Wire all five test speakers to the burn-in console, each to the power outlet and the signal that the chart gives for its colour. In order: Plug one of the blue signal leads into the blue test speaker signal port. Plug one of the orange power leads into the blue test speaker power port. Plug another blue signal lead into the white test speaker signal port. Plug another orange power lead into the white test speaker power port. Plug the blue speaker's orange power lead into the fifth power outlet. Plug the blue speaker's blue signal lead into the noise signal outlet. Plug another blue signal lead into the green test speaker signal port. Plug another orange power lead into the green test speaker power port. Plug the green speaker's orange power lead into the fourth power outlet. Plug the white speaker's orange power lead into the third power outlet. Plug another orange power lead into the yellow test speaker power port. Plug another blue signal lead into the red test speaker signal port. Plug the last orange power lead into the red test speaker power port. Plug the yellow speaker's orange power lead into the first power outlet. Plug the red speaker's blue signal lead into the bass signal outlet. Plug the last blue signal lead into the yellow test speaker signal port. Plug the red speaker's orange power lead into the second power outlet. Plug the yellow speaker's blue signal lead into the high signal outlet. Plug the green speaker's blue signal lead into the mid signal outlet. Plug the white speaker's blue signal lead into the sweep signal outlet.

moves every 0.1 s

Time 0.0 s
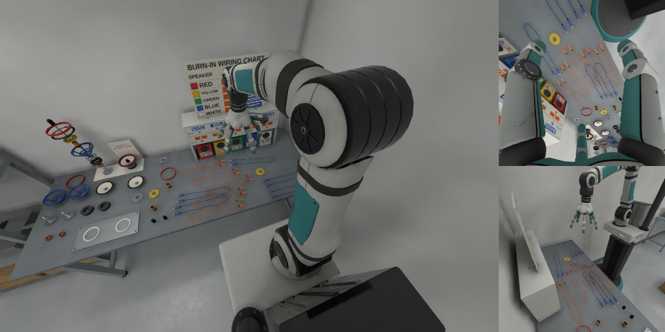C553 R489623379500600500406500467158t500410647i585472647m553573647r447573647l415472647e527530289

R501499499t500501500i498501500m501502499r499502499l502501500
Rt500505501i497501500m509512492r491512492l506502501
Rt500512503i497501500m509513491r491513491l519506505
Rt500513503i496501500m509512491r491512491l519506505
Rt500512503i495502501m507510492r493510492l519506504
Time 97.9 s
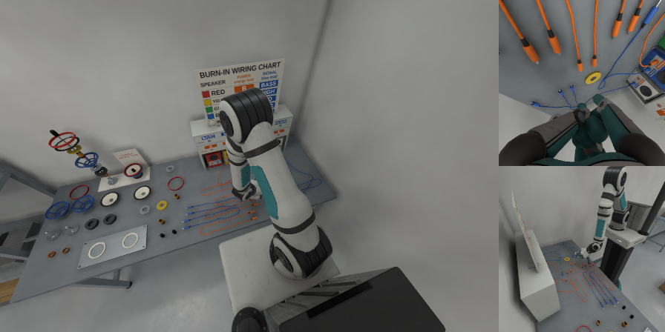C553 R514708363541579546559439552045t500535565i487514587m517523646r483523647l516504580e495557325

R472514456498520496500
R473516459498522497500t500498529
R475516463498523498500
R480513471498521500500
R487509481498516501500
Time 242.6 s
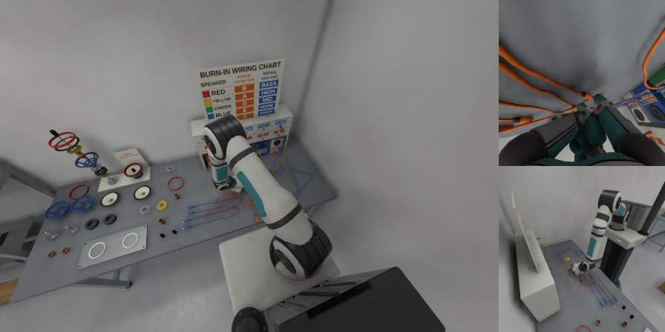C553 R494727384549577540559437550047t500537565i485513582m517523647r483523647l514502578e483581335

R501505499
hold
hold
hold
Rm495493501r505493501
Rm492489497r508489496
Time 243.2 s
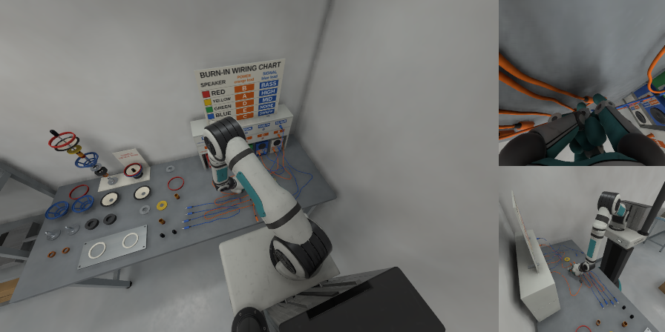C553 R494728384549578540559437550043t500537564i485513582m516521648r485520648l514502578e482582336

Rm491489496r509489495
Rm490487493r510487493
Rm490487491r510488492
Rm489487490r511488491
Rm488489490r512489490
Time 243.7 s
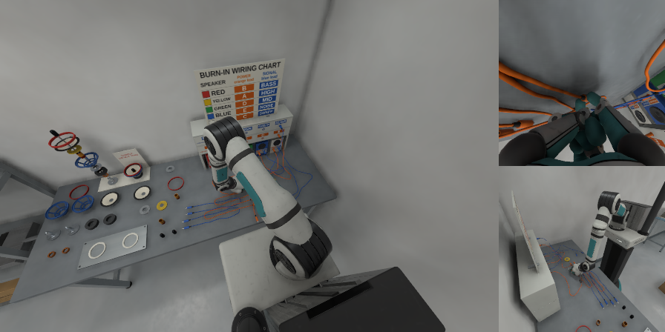C553 R494728384549577541559437550027t500536563i485513582m511510643r489510643l514502578e482582336

Rm485490490
Rm483493490
Rm482494490
R501502499r512493492
hold
hold
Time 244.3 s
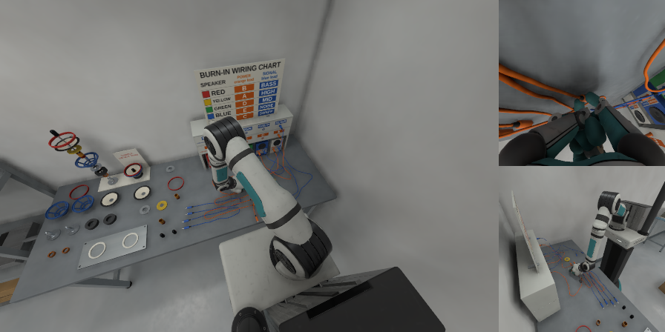C553 R494728384549577541559436550027t500537565i485513582m510509642r488508642l514502578e482582336

R501500498
R501497498
R502489499
R503480501501498501500
R506472502502494501500
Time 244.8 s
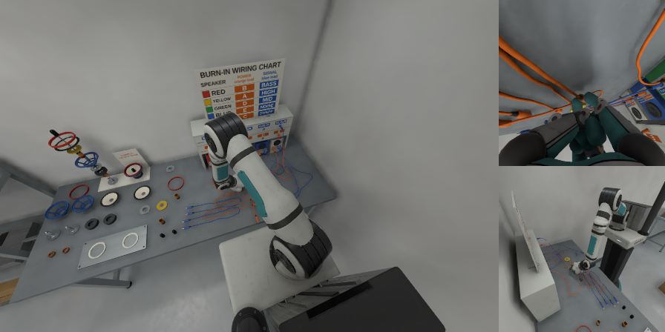C553 R495722384547577542558437551024t500536564i485513582m508507641r487503640l514502578e484578334

R511468504503489501500
R516465507504484502500
R520465509505481503500
R521466510505481505500
R521468510504482507500
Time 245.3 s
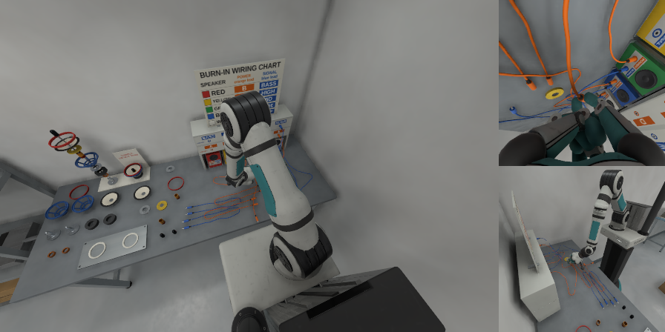C553 R502704389527576559545435562023t500536563i484513582m508507641r487503640l514502578e497560330

R522470511504483508500
R523472513504485508500
R523475515503486508500
R525478517503487507500
R526481518503487506500
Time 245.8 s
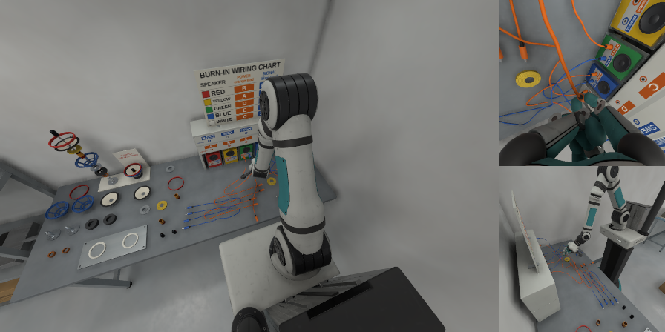C553 R514691397500574567536437569024t500536564i484513582m508507641r487503640l514502578e519548326

R527483521502487504500
R528484522501487503500
R526486523501486501500
R522489524501484498500
R516494527501481496500
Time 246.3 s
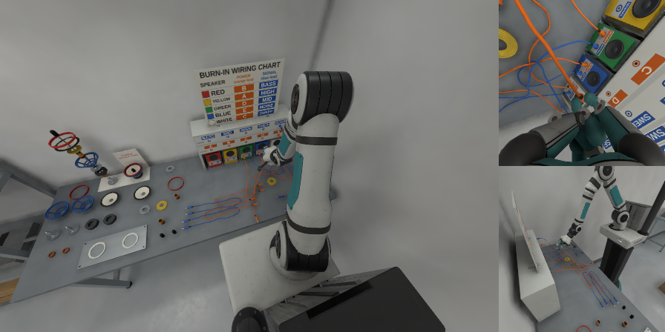C553 R526685410481573566518437575024t500537564i484513582m507507641r487502640l514502578e535546326

R510498531500479494500
R505502533500479492500
R499503534500482491500
R495504532500485492500
R493502527500490494500
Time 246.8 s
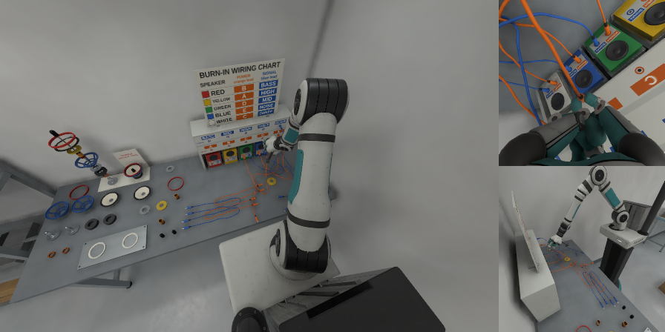C553 R526686427471576558485437576024t500537564i484513582m507508641r487502640l514502578e539553333

R495500520
R496499513
R498499507
R499499503
hold
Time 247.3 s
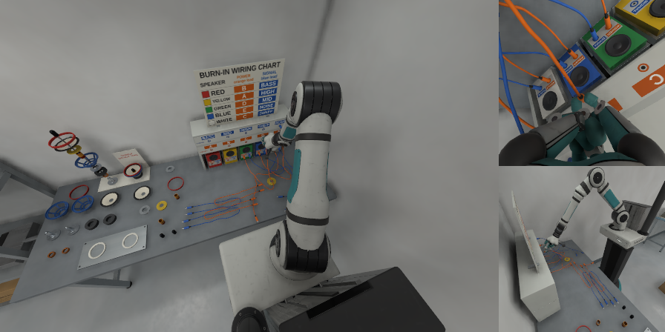C553 R524687433471577557482437576024t500536564i484513582m507508641r487502640l514502578e538556336

hold
hold
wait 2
R500498499501497498500
R499498500503494496500
R498497501504492494500
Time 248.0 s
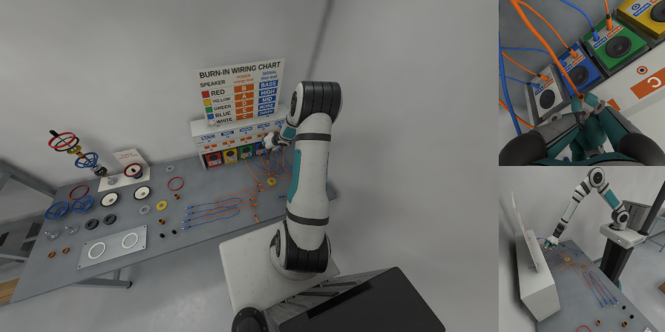C553 R524686433471576558476436573024t500537564i484513582m507508641r487502640l514502578e538556336

R498497501504491493500
R499497501505490493500
R499497501505490493500
R499497501504491492500
R498497501504491493500
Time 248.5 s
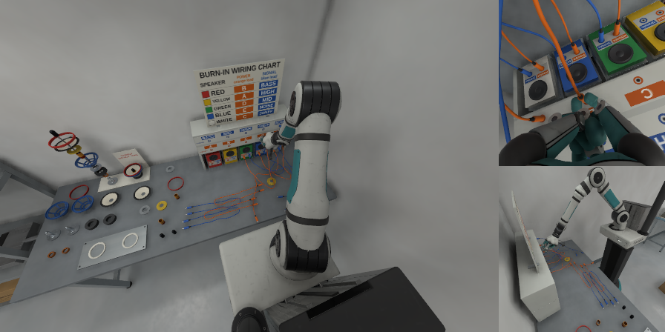C553 R523685434471576558455436562024t500536564i484513582m507508641r487502640l514502578e537556336

R498497502504493494500
R499498503503495496500
R498498504
R499499505
R499499505500500500500
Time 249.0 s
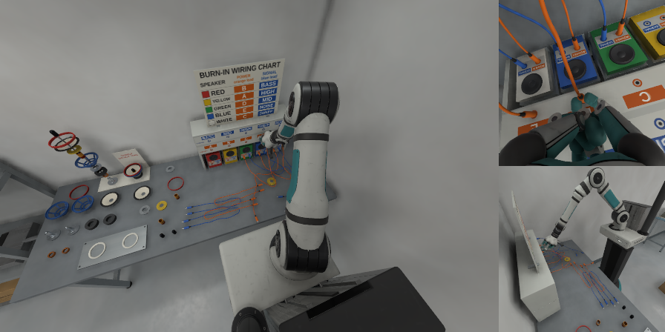C553 R522685437471575559448436557024t500536563i484513582m507508641r487502640l514502578e537557337

R498499505
R498498503
R499498502
hold
hold
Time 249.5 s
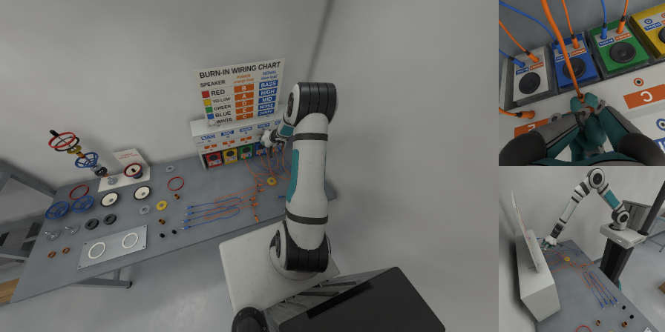C553 R521685438471575559448436557023t500536564i484513582m507507640r488500638l514502578e536557338

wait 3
R500498502
R500498503
R500499505
R501499505
hold
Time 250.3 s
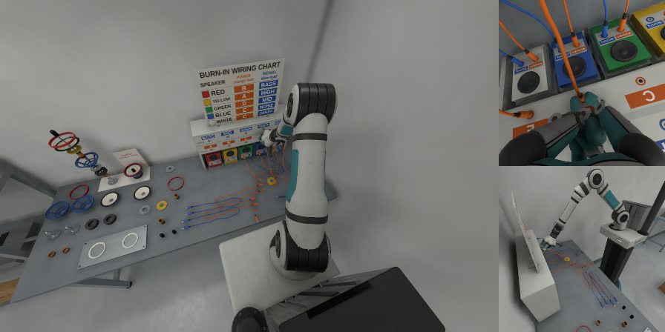C553 R522685440471576559448436557022t500536564i484513582m508505640r489498637l514502578e536558339

hold
R501499499
R502500496
hold
hold
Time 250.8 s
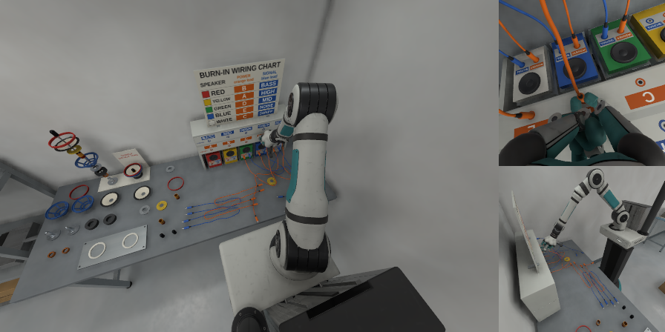C553 R522685438471575559448436556023t500536564i484513582m507507641r488500638l514502578e537558338

hold
Rt500498526m504507500r496509502
Rr498509500
Rm504507500r499509500
Rm505507500r498510501
